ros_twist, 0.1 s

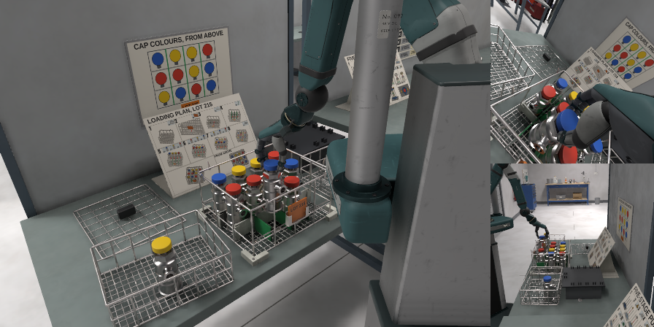R 312 318 981, -2 0 -100, 67 75 -1, 37, tips 15 20 124, 25 73 125, 6 72 125. Base. Camera -559 307 1443, 88 9 -46, 7 -100 -6

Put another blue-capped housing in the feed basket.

twist: {linear: {x: -0.001, y: -0.001, z: -0.162}, angular: {x: 0.00, y: 0.00, z: 0.00}}
gripper: {position: 0.023}
thumb: {thumb_x: 0.000, thumb_y: 0.000, thumb_z: 0.000}
index: {index_x: 0.000, index_y: 0.000, index_z: 0.000}
middle: {middle_x: 0.000, middle_y: 0.000, middle_z: 0.000}
cmd_vel: {linear: {x: 0.000, y: 0.000}, angular: {z: 0.00}}
